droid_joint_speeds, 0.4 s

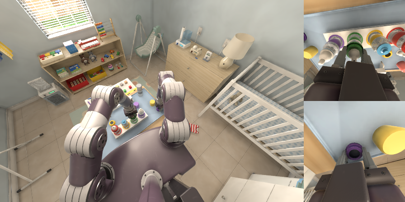R joints 26 63 39 71 2 7 -115, 378 -342 24, 0 1 -100, 100 -3 0, 47. L joints -38 53 23 85 -1 18 -150, 384 -68 139, 2 0 -100, 16 99 0, 46. Torso joints 863. Base. Camera -4 -36 945, 46 -26 -85, -50 -87 0

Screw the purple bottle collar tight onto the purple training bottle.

[0.00, 0.00, 0.00, 0.01, 0.00, -0.01, 0.01, 0.61, 0.00, -0.06, 0.00, 0.04, -0.01, 0.01, 0.12, 0.61, 0.001, 0.000, 0.000, 0.000]
